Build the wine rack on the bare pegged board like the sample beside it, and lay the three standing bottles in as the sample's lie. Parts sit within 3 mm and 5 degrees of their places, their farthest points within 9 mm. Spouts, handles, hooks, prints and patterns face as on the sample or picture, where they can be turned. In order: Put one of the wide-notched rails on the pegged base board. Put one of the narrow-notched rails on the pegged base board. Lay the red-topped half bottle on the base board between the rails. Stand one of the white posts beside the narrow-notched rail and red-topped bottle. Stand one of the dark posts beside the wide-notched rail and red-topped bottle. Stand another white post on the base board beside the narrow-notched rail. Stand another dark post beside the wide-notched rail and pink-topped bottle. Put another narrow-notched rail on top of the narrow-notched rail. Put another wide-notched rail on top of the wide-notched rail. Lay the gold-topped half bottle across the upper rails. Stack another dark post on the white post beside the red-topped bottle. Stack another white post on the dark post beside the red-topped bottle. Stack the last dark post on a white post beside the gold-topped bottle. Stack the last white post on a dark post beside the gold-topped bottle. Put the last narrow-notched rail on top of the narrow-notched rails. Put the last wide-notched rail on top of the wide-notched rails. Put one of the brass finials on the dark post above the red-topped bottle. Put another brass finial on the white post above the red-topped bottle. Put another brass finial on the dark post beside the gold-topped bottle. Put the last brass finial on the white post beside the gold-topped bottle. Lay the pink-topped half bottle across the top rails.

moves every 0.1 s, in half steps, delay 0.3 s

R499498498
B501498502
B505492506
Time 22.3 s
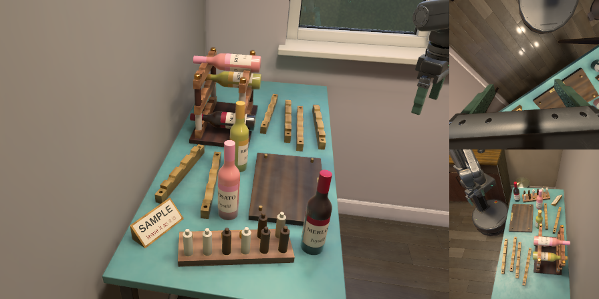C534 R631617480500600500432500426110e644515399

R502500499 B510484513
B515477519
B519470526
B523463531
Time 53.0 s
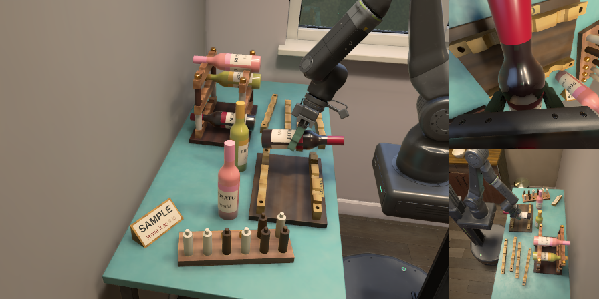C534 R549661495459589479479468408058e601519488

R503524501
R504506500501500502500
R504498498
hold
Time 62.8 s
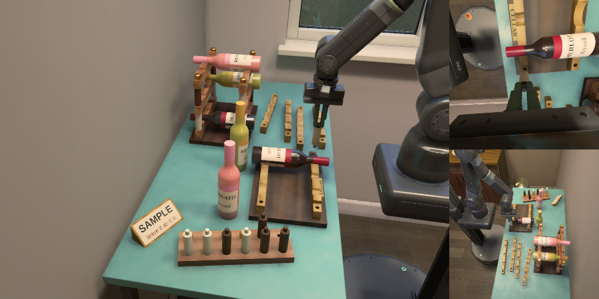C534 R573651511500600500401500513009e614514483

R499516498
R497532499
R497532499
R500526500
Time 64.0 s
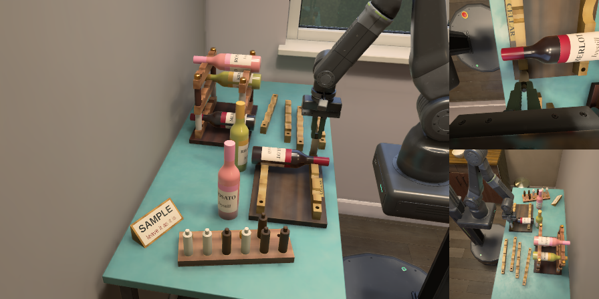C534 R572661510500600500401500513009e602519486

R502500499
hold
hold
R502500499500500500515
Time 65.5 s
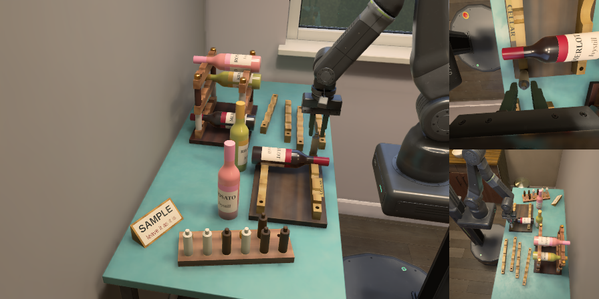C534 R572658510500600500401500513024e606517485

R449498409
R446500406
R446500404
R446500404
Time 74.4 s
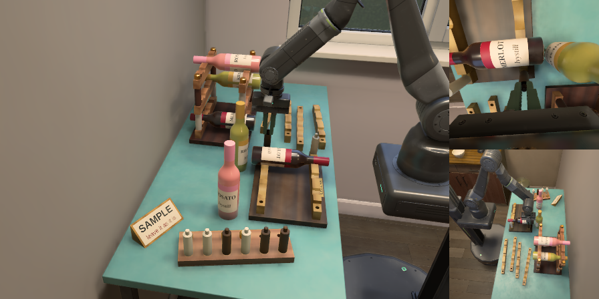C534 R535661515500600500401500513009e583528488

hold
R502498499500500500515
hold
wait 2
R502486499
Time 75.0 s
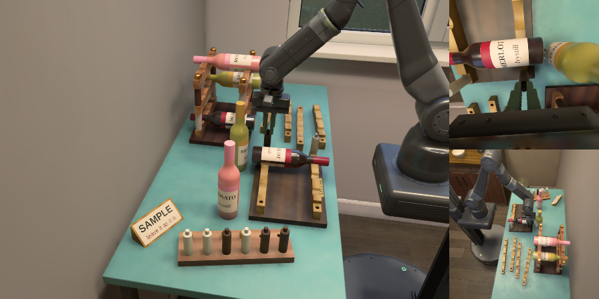C534 R535661515500600500401500513009e584528488

R502462499
R499438489
R498424472
R491434444
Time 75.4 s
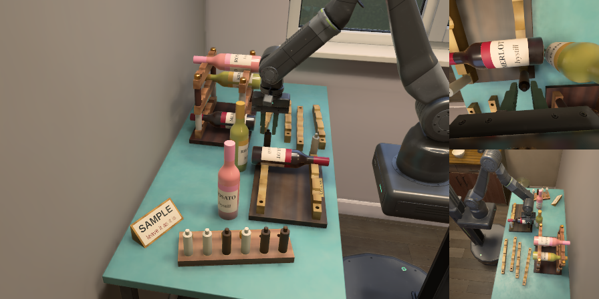C534 R535660515500600500401500513024e584528488

R484460417
R480482401
R480494394
R480498394
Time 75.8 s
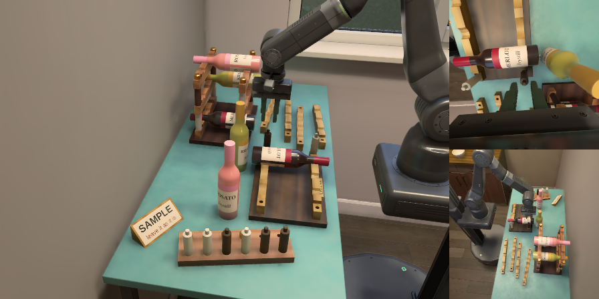C534 R534646509500600500401500513024e594522483

R480500394
R480498394
R481498393
R481500393
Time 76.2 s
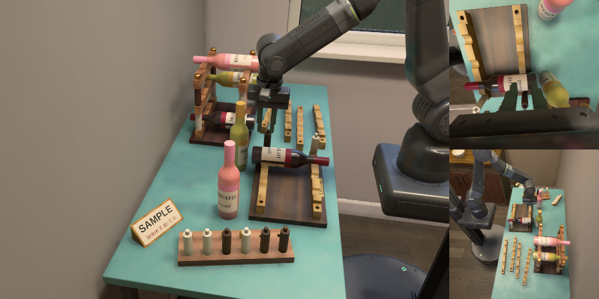C534 R530644487500600501401500513024e595521473

R480500394
R481498396
R481498396
R481498396
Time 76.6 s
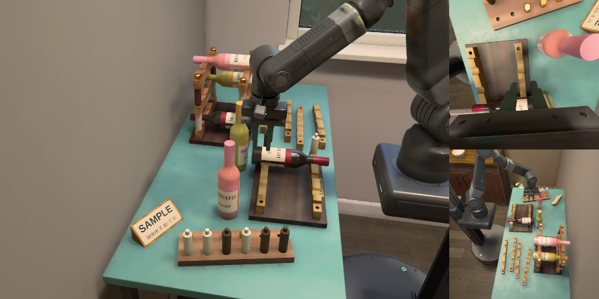C534 R525644464500600501401500513024e593523463

R480498394
R481502396
R480506399
R484524412
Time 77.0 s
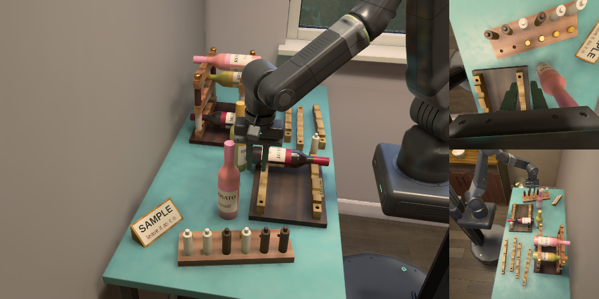C534 R521644441500600501401500513024e591526453

R488554435
R493568463
R498560487
R502538499
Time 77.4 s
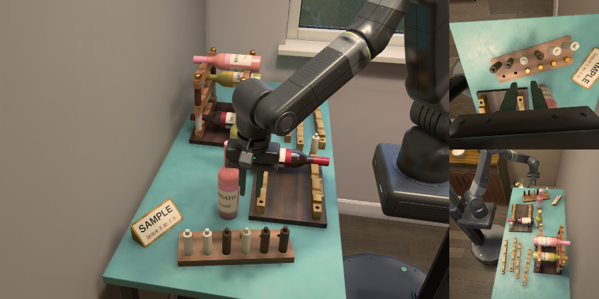C534 R516647420500600501401500513024e587532442

R504516503
hold
hold
hold
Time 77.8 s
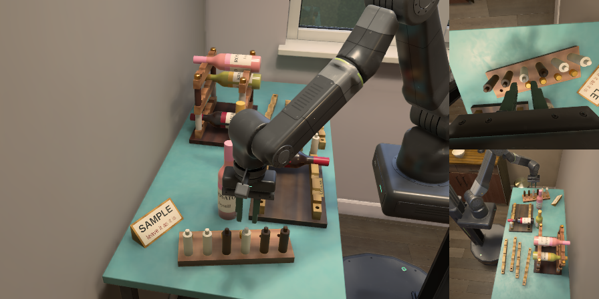C534 R515659414500600500401500513024e581538436

hold
hold
hold
R502498504
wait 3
R503516501
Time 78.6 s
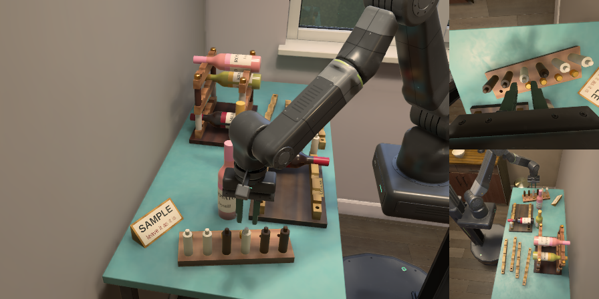C534 R515660415500600500401500513024e580538436

R503534501
R503542501
R501536502
R503520501
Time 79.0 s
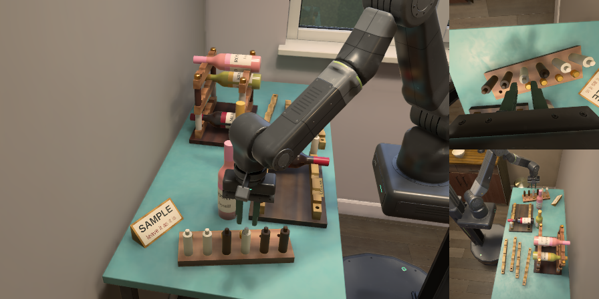C534 R515662415500600500401500513024e580539436

hold
hold
R501498502500500500476
hold
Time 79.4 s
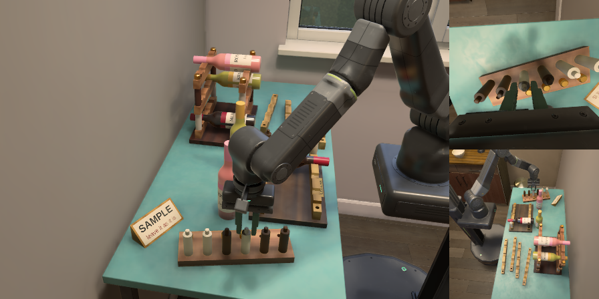C534 R515669415500600500401500513024e577543434

hold
hold
hold
hold
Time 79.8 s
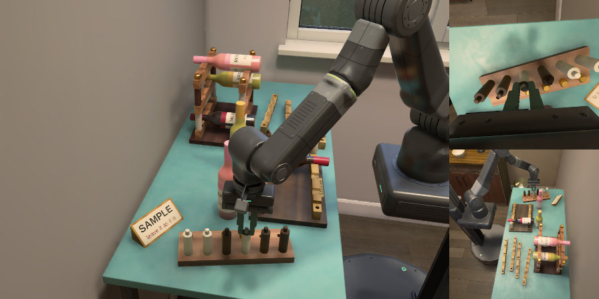C534 R515669415500600500401500513009e576543434

R504494503
R504478503
R503456501
R503428501
R506408504
R523404515
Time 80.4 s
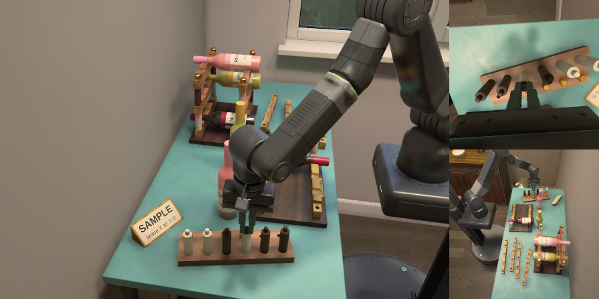C534 R515667415500600500401500513009e577542434

R543414528
R567442545
R585472556
R592490562
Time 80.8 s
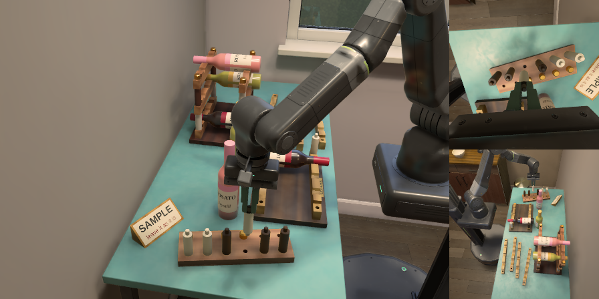C534 R517650416500600500401500513009e586533440

R594498561
R594500561
R594500561
R592500562
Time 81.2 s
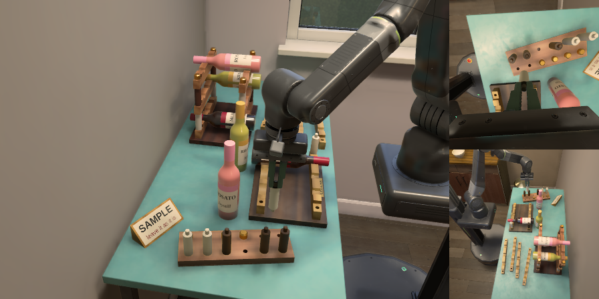C534 R533642427500600500401500513009e600522449

R589502559
R569516546
R546532531
R523542515
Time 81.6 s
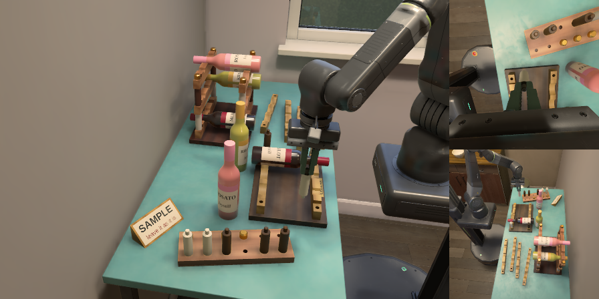C534 R553642440500600500401500513009e614515458

R507542505
R500528500
hold
hold
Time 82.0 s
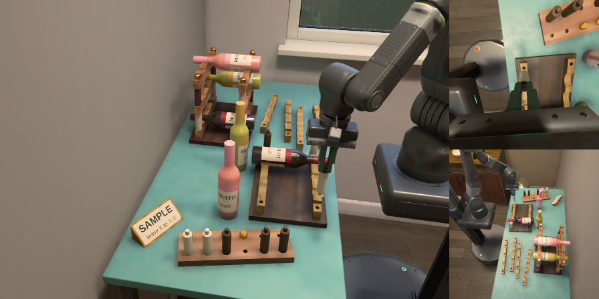C534 R564648447500600500401500513009e617514460

hold
R501516502
R501532502
R500532500
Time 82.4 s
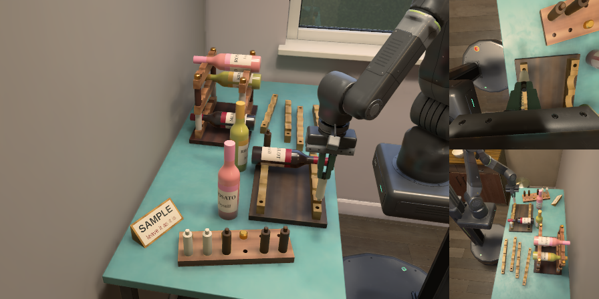C534 R564651447500600500401500513009e614515458

R500524500
R501522502
R501524502
R503526501
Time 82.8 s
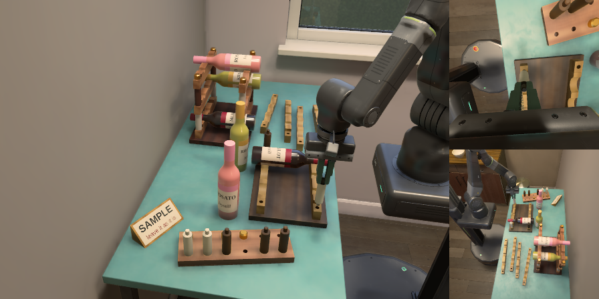C534 R564657447500600500401500513009e609517455

R503528501
R501522502
R501516502
R501508502
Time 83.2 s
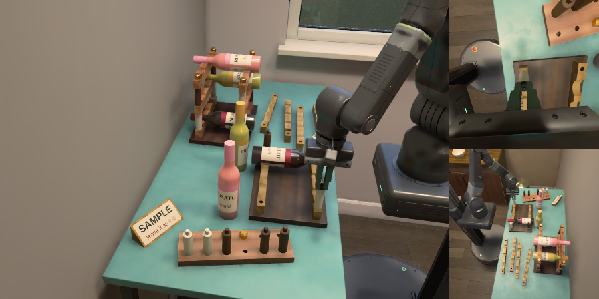C534 R564661447500600500401500513009e605519453

R501500502
R501498502
hold
hold
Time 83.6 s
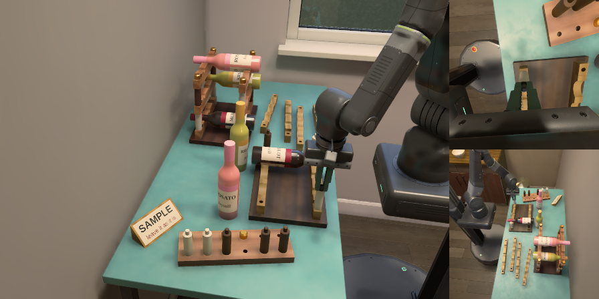C534 R564661447500600500401500513009e604520452

R501498502500500500515
hold
hold
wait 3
R503486501
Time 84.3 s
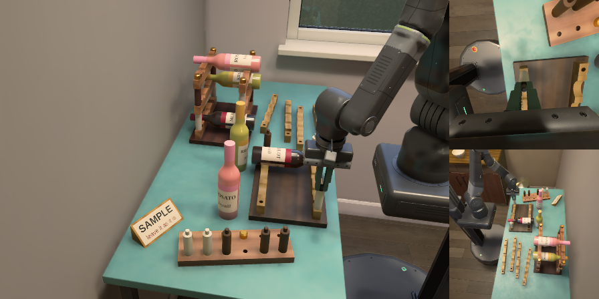C534 R564661447500600500401500513009e605520453

R500462500
R490452489
R474460468
R453476445
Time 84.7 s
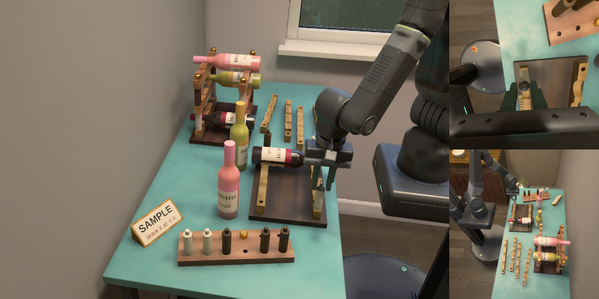C534 R564660447500600500401500513024e606519453

R437490426
R428496415
R427498413
R435504421498500501500
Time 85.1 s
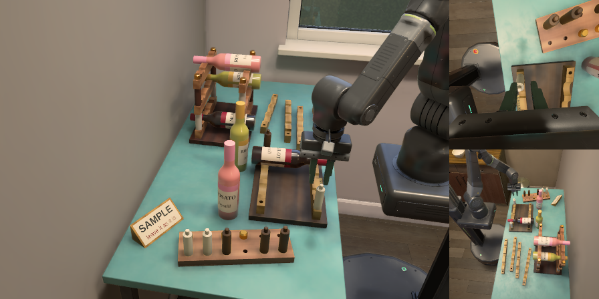C534 R559652441500600500401500513024e610517454

R446512435
R463526456
R483540479
R496536497
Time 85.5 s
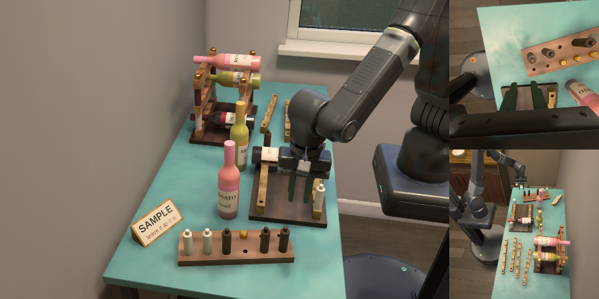C534 R543652422500600500401500513024e600524444

R502516504
hold
hold
R501518502
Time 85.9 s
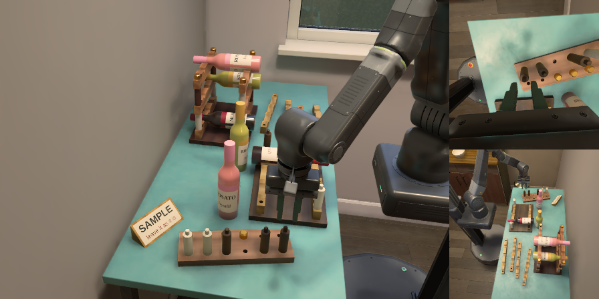C534 R538659416500600500401500513024e594529438

R501536502
R501542502
R504536503
R504522503
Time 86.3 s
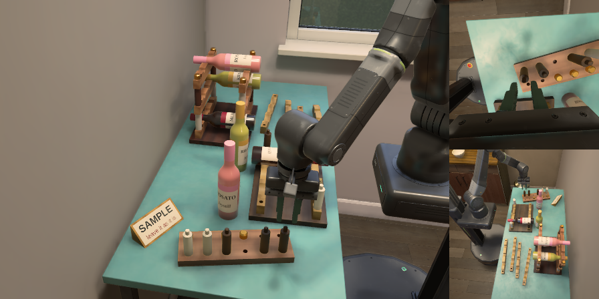C534 R538661416500600500401500513024e593530437

hold
hold
R501496502500502500476
hold
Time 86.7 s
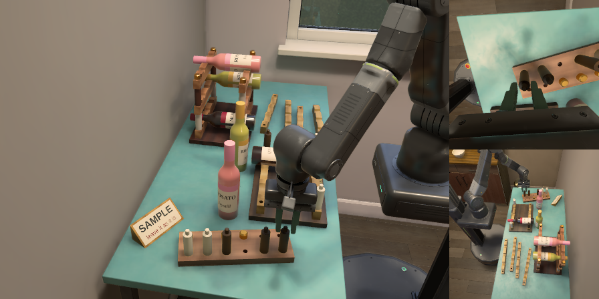C534 R538669416500600500401500513024e588534434

hold
hold
hold
hold
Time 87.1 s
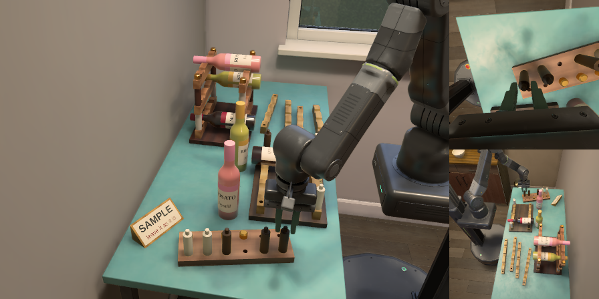C534 R538668416500600500401500514024e588534434

R503496501
R503480501
R502462504
R495446518
R491442536
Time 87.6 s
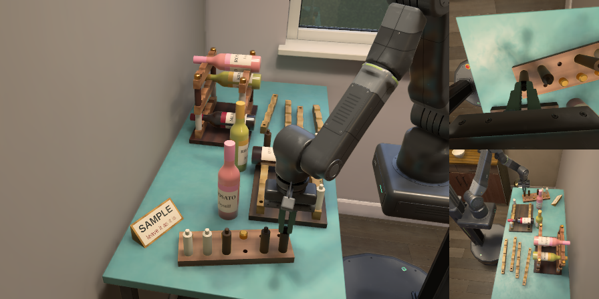C534 R538668416500600500401500514009e589534434

R483446562
R476452583
R472454594
R474456593
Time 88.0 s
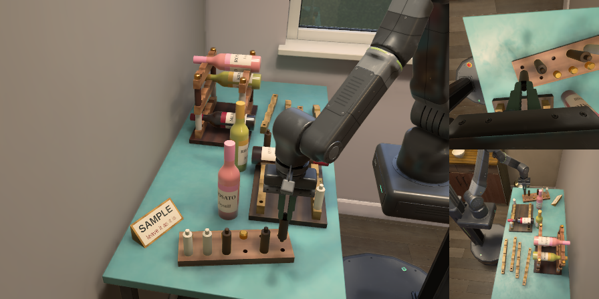C534 R537658420500600500401500514009e593528440

R476458587
R477464580
R483490562
R490516538
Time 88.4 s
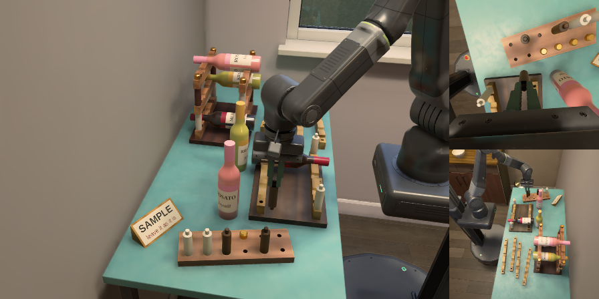C534 R531649438500600499401500514009e595524452

R497534517
R501538506
R503526501
hold
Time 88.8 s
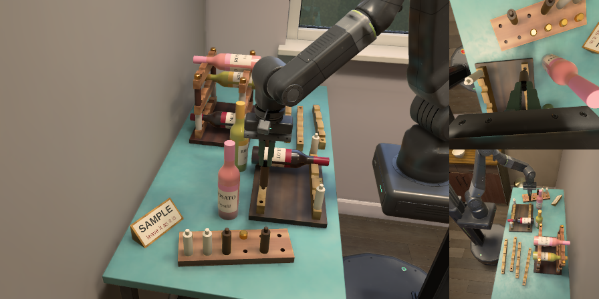C534 R527646451500600499401500514009e594523458

hold
hold
R501514502
R501530502
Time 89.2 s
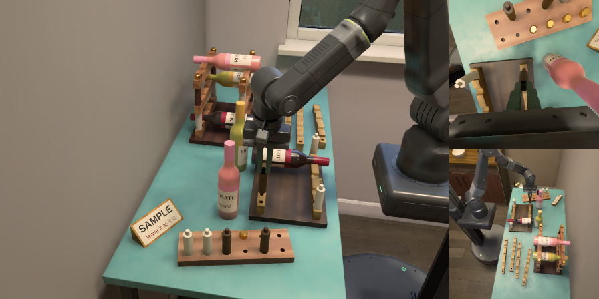C534 R527652452500600500401500514009e590525457

R500532500
R502524499
R503522501
R503522501
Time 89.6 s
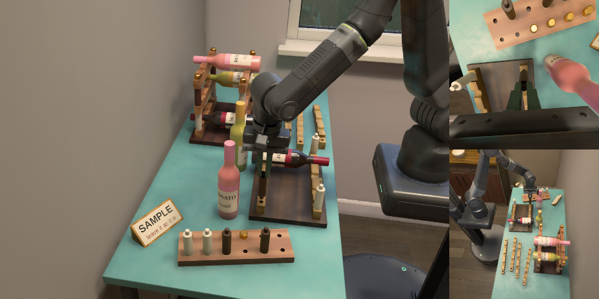C534 R527656452500600500401500514009e588527456

R503526501
R503530501
R503524501
R503516501
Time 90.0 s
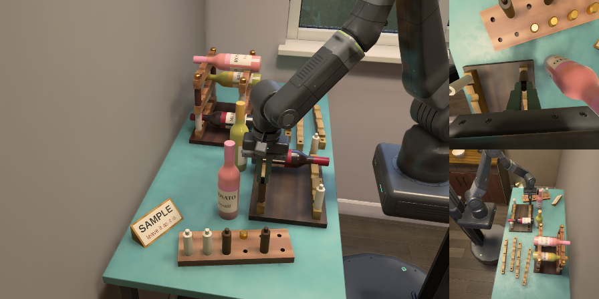C534 R527660452500600500401500514009e585529455

R503508501
R503500501
R503498501
hold
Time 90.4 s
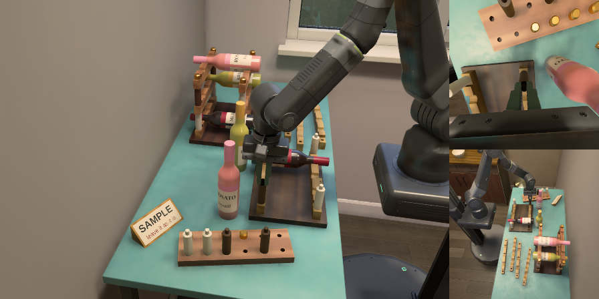C534 R527661452500600500401500514009e584530455

hold
R503498501500500500515
hold
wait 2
R501484502
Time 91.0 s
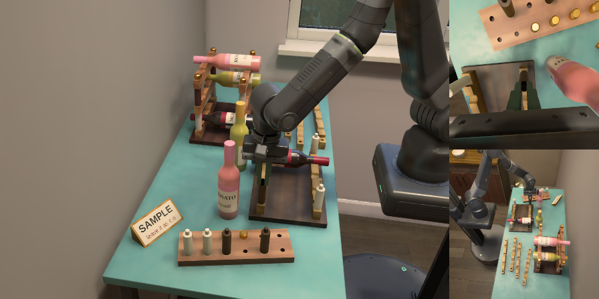C534 R527661452500600500401500514009e584530455

R501460502
R510452515500500500512
R523462538
R535480563
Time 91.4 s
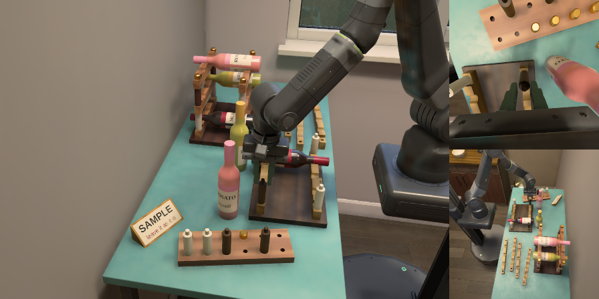C534 R527660452500600500401500514024e585529455

R546494585500498500500
R553502599
R554504603
R554504603
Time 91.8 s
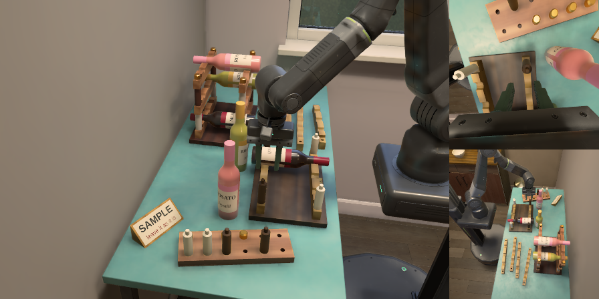C534 R531653459500600500401500514036e592524460

R555504600500498500500
R555504600
R554504603
R554502603
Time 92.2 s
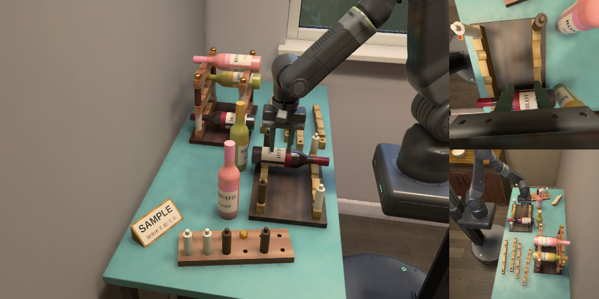C534 R542653481500600499401500513036e596521470

R553504601
R553504601
R554504603503498501500
R554504603
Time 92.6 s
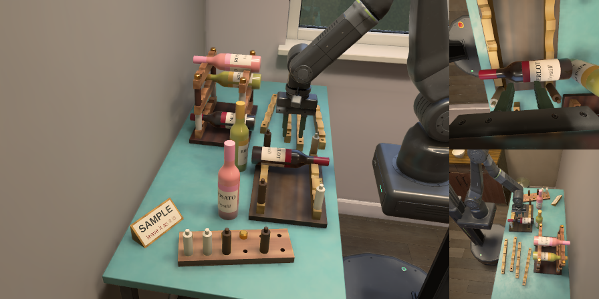C534 R553654503500600499401500512036e600519481

R553504601
R553506601
R553506601
R553504601502498499500
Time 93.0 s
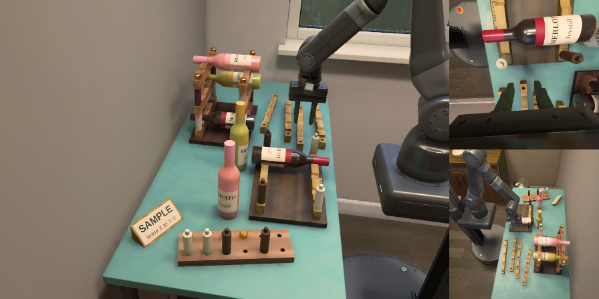C534 R565655525499600499401499511036e603519491

R554504603
R554506603
R553510601
R546528589
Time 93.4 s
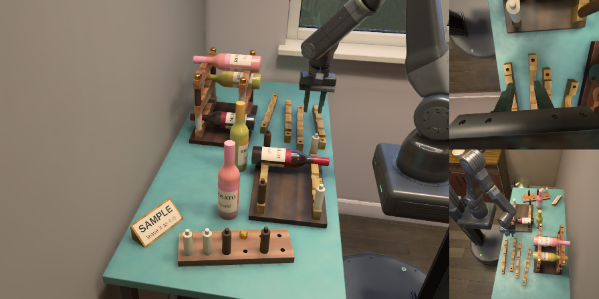C534 R576657546499600499401499511036e605521504

R535556567502498499500
R521570543
R509564518
R501542502
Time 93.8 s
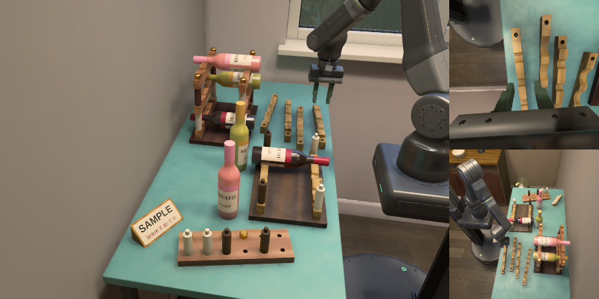C534 R587660567499600499401499510036e607525518

R501518497
hold
hold
hold
